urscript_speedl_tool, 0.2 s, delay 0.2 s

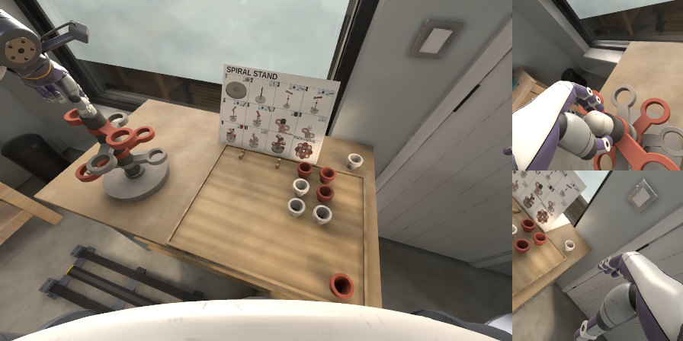R 450 244 178, 0 100 0, 0 0 100, 96, tips 15 -12 123, 21 106 124, 4 106 125, -13 107 122, -28 104 102. L -438 296 433, 3 100 3, 65 1 -76, 40, tips 15 -19 124, 24 -74 125, 6 -74 125, -10 -40 64, -22 -39 58. Base. Head 0 52. Camera 593, 0 79 61, 100 0 0

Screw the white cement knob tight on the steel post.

speedl(in_tool([0.000, 0.000, 0.000, 0.00, 0.00, 0.00]), a=5) # right
rq_move(0) # right
set_thumb([0.000, 0.000, 0.000]) # right
set_index([0.000, 0.000, 0.000]) # right
set_middle([0.000, 0.000, 0.000]) # right
set_ring([0.000, 0.000, 0.000]) # right
set_little([0.000, 0.000, 0.000]) # right
speedl(in_tool([0.000, 0.000, 0.000, 0.00, 0.00, 0.00]), a=5) # left
rq_move(162) # left
set_thumb([-0.001, -0.026, 0.000]) # left
set_index([0.000, 0.021, 0.000]) # left
set_middle([0.005, 0.020, 0.000]) # left
set_ring([0.000, 0.000, 0.000]) # left
set_little([0.000, 0.000, 0.000]) # left
set_base([0.000, 0.000, 0.00])
set_head([0.00, 0.00])
